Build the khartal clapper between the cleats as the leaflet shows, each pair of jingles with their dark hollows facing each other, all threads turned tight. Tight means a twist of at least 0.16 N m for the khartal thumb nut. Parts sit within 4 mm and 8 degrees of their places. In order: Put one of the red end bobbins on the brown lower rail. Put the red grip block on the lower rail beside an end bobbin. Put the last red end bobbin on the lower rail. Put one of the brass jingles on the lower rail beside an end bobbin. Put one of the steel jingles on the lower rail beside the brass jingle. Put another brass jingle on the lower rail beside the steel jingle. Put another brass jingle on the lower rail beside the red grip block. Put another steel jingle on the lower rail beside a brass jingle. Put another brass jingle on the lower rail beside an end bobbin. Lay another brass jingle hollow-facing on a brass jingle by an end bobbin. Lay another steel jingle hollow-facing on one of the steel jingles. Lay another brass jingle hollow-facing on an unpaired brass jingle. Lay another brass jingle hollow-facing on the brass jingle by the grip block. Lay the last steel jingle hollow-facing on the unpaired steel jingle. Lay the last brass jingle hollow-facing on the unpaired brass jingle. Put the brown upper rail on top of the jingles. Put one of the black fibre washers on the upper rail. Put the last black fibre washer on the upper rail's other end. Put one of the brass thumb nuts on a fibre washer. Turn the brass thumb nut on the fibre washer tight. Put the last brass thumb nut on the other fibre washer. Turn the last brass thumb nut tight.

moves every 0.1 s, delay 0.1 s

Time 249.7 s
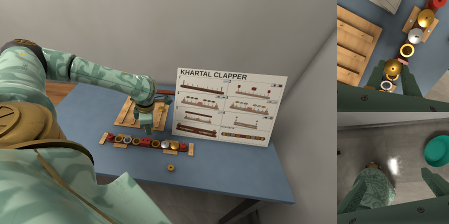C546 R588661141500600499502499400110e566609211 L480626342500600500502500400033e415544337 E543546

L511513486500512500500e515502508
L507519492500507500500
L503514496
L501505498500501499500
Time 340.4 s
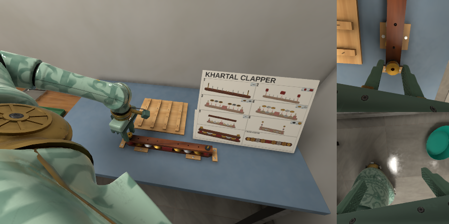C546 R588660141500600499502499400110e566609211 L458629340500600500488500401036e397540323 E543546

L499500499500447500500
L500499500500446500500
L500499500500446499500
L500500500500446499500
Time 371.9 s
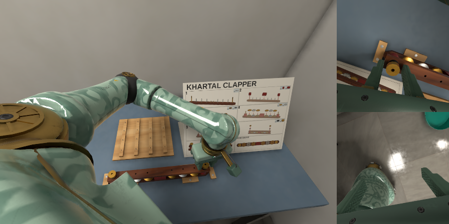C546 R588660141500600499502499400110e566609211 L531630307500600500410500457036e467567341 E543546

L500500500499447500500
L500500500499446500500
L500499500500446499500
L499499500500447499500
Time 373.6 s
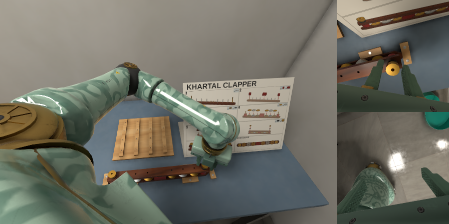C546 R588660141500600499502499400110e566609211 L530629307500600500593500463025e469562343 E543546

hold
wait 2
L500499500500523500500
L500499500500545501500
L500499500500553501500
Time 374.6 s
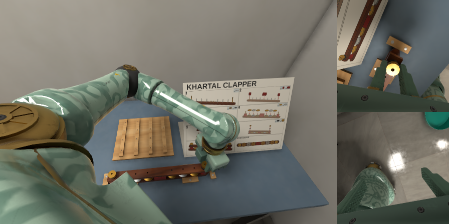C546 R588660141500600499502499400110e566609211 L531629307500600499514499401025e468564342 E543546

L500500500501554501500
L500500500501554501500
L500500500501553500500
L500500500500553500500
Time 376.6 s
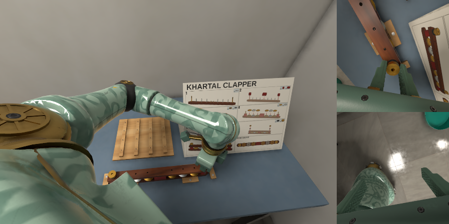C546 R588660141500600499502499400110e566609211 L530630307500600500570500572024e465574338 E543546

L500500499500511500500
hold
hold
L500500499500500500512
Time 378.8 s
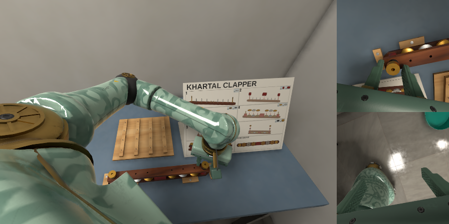C546 R588660141500600499502499400110e566609211 L531630307500600500401500516037e467569340 E543546

L500499500500446499500
L500499500499446500500
L500499499499446500500
L499500500500446499500
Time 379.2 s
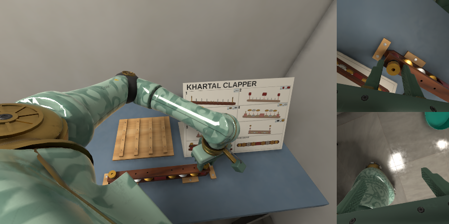C546 R588660141500600499502499400110e566609211 L531630307500600500420500439037e467567341 E543546

L500500500500447499500
L500499500500447500500
L500500499499446500500
L500500499499446499500
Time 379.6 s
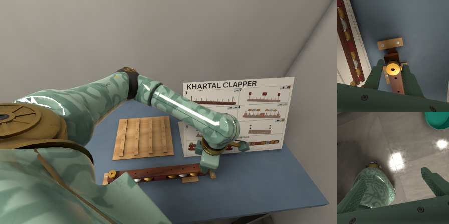C546 R588660141500600499502499400110e566609211 L531630307500600500489500401037e468565342 E543546

L499499500500446499500
L499499500500446500500e501498500
L500500500500446500500
L500500500500447499500
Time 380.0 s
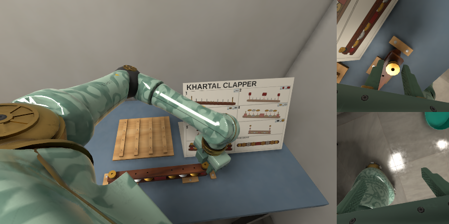C546 R588660141500600499502499400110e566609211 L531630307499600500565501424037e469563342 E543546

L500499500500450499500
L500499500499469499500
L500500499499489500500
L500500500500498500500
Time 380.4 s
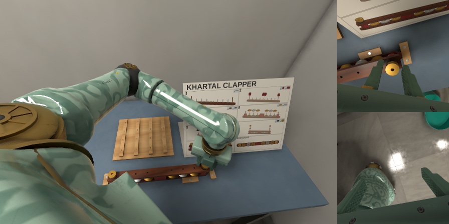C546 R588660141500600499502499400110e566609211 L531630307500600500593500463037e469562342 E543546

hold
L499500500500501500464
hold
L500500499
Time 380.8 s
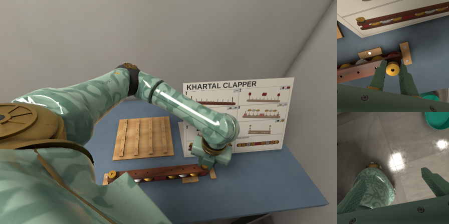C546 R588660141500600499502499400110e566609211 L531630307500600500593500462025e469562342 E543546

hold
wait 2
L500500499500522500500
L500500499500545500500
L500500499500553501500
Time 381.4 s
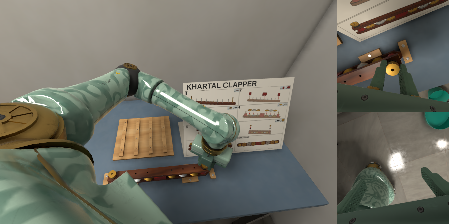C546 R588660141500600499502499400110e566609211 L531630307500600500575500434025e469563342 E543546

L500500499500554501500
L500500500500554501500e498507498
L499500500501554500500
L499500500501554500500
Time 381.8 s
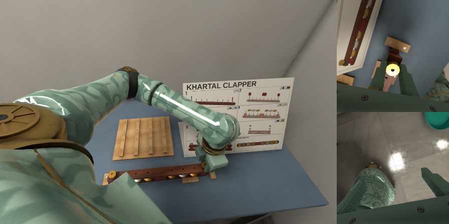C546 R588660141500600499502499400110e566609211 L531630307500600500504500400025e468565342 E543546

L499500500501553501500
L500500500501554501500
L500500500501554501500
L500500501501554500500
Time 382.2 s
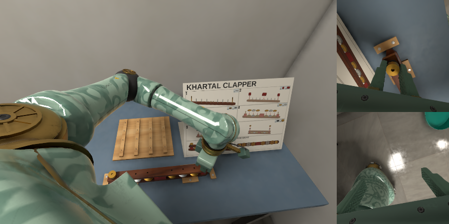C546 R588660141500600499502499400110e566609211 L531630307500600500430500428025e468566341 E543546

L500500501501554500500e497507498
L500500501501553500500
L500500500501553500500
L500500500500554500500
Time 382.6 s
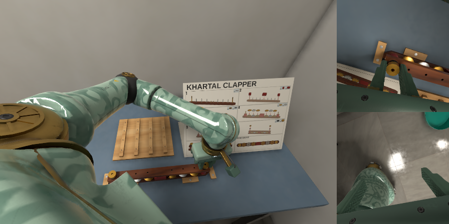C546 R588660141500600499502499400110e566609211 L531630307500600500400500500025e467569340 E543546

L500500500500554500500
L500500500501554500500
L501500500501554501500e500507497
L501500500501554501500
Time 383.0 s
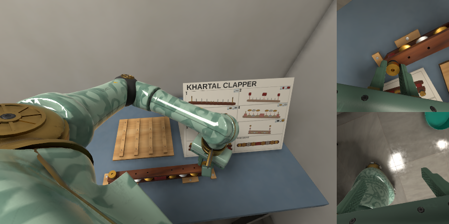C546 R588660141500600499502499400110e566609211 L530630307500600500432500573025e466571340 E543546

L501500500500554500500
L501500500500554500500
L501500500500554500500
L501500499500553500500
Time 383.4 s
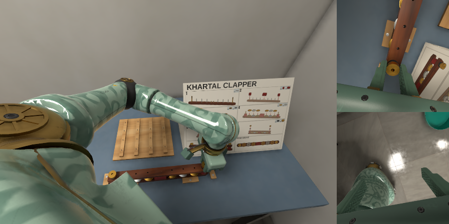C546 R588660141500600499502499400110e566609211 L530630307500600500507500600025e466572339 E543546

L501500499500553500500
L501500499500554500500
L501500499500551500500e500508496
L501500499500531500500
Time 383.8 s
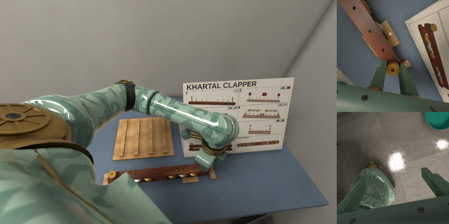C546 R588660141500600499502499400110e566609211 L530630307500600500576500565025e465574338 E543546

L501500499500511500500
hold
hold
L501500499500499500511
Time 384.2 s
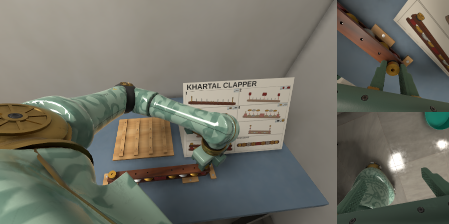C546 R588660141500600499502499400110e566609211 L531630307500600500582500557025e465575338 E543546

hold
hold
hold
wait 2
L499500500500477500500
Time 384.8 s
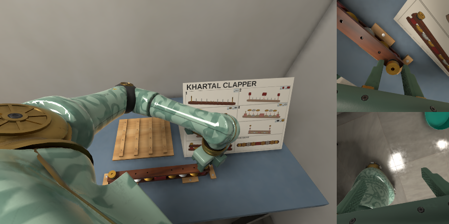C546 R588660141500600499502499400110e566609211 L531630307500600500582500558036e465575338 E543546

L499500500500455499500
L500500500500447499500
L500500500500447500500
L500499500500446500500
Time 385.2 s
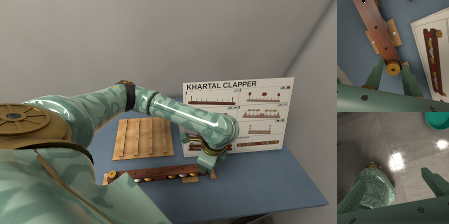C546 R588660141500600499502499400110e566609211 L531630307500600500532500595036e466573339 E543546

L500499500500446499500
L499500499500446499500
L499500500500446499500
L500499500500447499500
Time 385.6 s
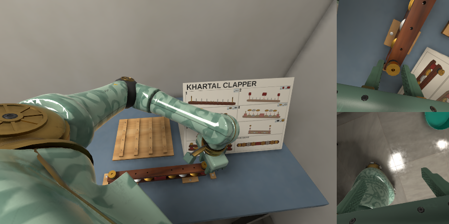C546 R588660141500600499502499400110e566609211 L531630307500600500452500588036e466570340 E543546

L500499500499446499500e500499501
L500499500499446499500
L499500500500446500500
L500500500500447500500
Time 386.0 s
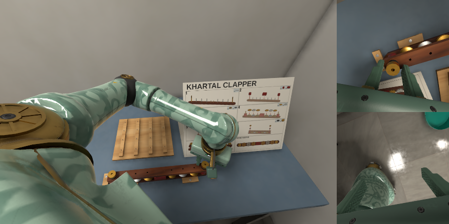C546 R588660141500600499502499400110e566609211 L530630307500600500403500526036e466569340 E543546

L500500499500447500500
L500499499500446499500
L500499500499446499500
L499500500499446500500
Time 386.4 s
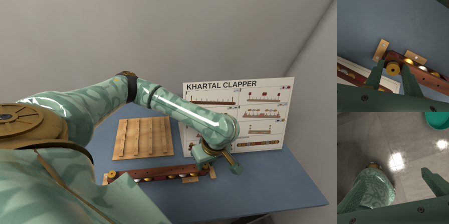C546 R588660141500600499502499400110e566609211 L530630307500600500415501448036e467567341 E543546

L499500500500447500500
L500499500500447500500e500498500
L500499500499446499500
L500500500500446499500
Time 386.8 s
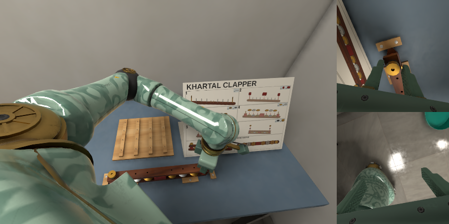C546 R588660141500600499502499400110e566609211 L530630307500600500479500402036e467566341 E543546

L499500500500446500500
L500499499499446500500
L500499500500446499500
L500500500500447499500
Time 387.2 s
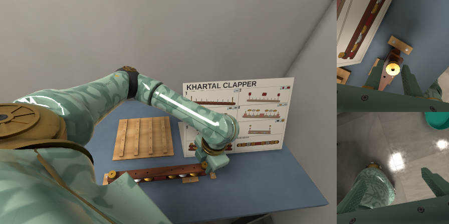C546 R588660141500600499502499400110e566609211 L530630307500600500557500418036e468563342 E543546

L499500500500451499500
L499499500500469500500
L500499499499489500500
L500500499
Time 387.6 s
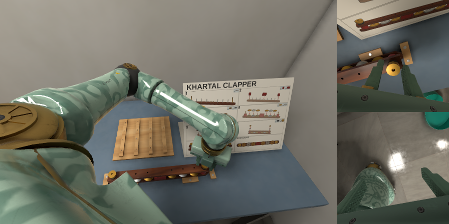C546 R588660141500600499502499400110e566609211 L530630307500600500593500462036e469562343 E543546

L500500500500500500500
hold
hold
L499500500500500500464
hold
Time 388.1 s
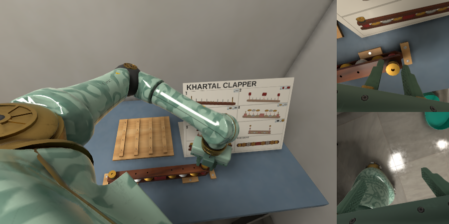C546 R588660141500600499502499400110e566609211 L530630307500600500593500463036e469562343 E543546

hold
hold
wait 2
L500500500500523500500
L500500500500546500500
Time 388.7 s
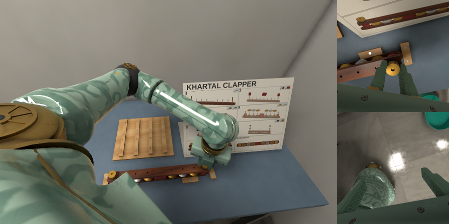C546 R588660141500600499502499400110e566609211 L530630307500600500591500459024e468562342 E543546

L500500500501553500500e498507498
L500500500501553501500
L500500500501553501500
L500500500500554501500
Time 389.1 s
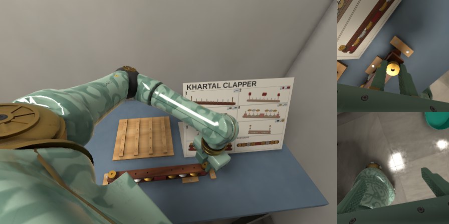C546 R588660141500600499502499400110e566609211 L530630307500600500534500406023e468565342 E543546

L499500500500554501500
L499500500501554500500
L500500500501554500500
L500500500501554501500e499507498
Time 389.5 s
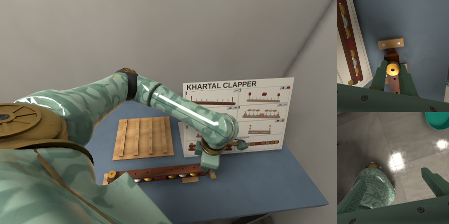C546 R588660141500600499502499400110e566609211 L530630307500600500455500411023e467566341 E543546

L500500500501554500500
L500500500501554500500
L500500500501554500500
L500500500501554500500
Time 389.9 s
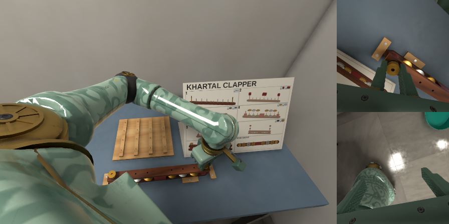C546 R588660141500600499502499400110e566609211 L530630307500600500404500471023e467568341 E543546

L500500500501553500500
L499500500501554500500
L499500500500554500500e498507497
L499500500500553501500
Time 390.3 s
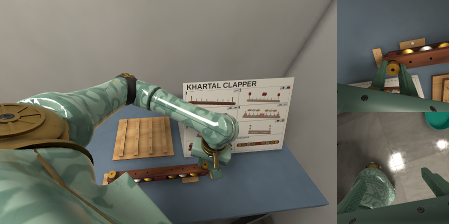C546 R588660141500600499502499400110e566609211 L530630307500600500413500550023e466570340 E543546

L500500500501553500500
L500500500501554500500
L500500500501554501500
L499500500501554501500
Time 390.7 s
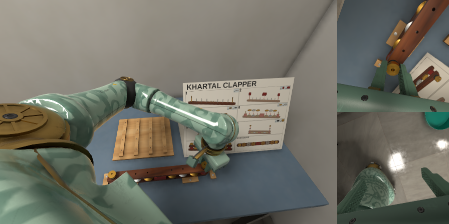C546 R588660141500600499502499400110e566609211 L530630307500600500476500597023e466572339 E543546

L499500500500554500500
L499500500500554500500e498507497
L499500500501554500500
L500500500501550500500
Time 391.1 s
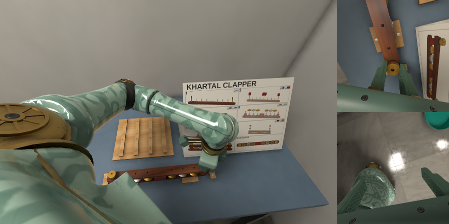C546 R588660141500600499502499400110e566609211 L530630307500600500554500584023e465574338 E543546

L500500500500531500500
L500500500500511500500
hold
hold
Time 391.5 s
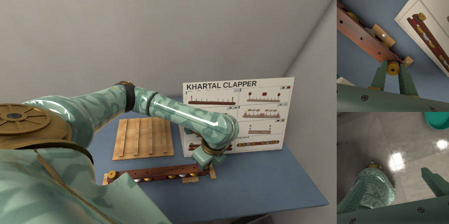C546 R588660141500600499502499400110e566609211 L530630307500600500581500558023e465574338 E543546

L499500500501500500513
hold
hold
hold
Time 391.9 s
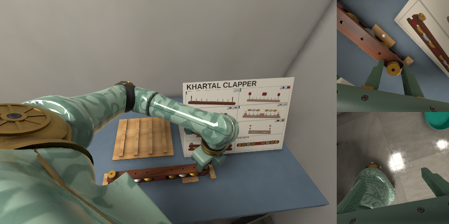C546 R588660141500600499502499400110e566609211 L530630307500600500582500558036e465574338 E543546

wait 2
L500500500500478500500
L500500500499455499500
L500499500500446499500
L500499500500446500500
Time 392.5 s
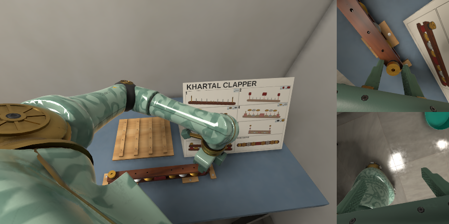C546 R588660141500600499502499400110e566609211 L530630307500600500550500587036e465573339 E543546

L501499499500447499500e501498500
L500500499500447499500
L499500500500446499500
L500500500500446500500
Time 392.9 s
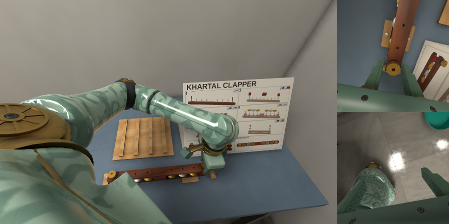C546 R588660141500600499502499400110e566609211 L530630307500600500471500596036e466572339 E543546

L500499500499447500500
L500499500499447499500
L500499500500446499500
L500499500500446500500
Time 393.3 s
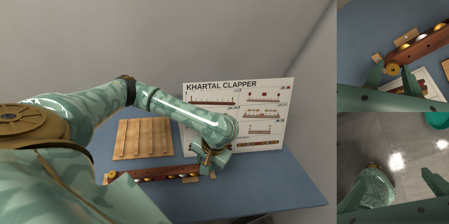C546 R588660141500600499502499400110e566609211 L530630307500600500411500545036e466569340 E543546

L500500499500446500500
L500500499500446500500
L500499500500446499500e501499501
L500499500500447499500
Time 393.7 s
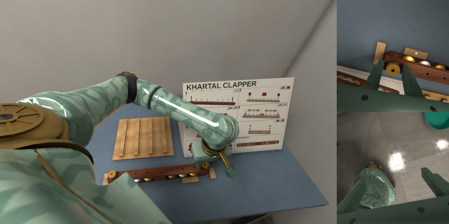C546 R588660141500600499502499400110e566609211 L531630307500600500406500466036e467568341 E543546

L499500500499447500500
L500499500499447500500
L500499500500446499500
L500500500500446499500
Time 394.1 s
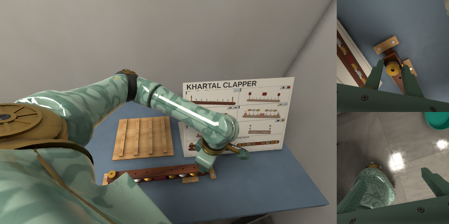C546 R588660141500600499502499400110e566609211 L530630307500600500460500409036e468565342 E543546

L500500500500446500500
L500499500499447500500
L500499499500447499500
L500499500500446499500
